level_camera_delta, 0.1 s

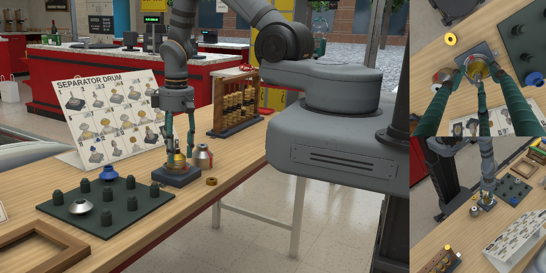R -76 384 1017, 0 100 0, -34 0 -94, 60. Base. Camera 1263, 1 31 95, 100 -2 0

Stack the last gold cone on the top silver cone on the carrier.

R500500500500500500503 B500500500
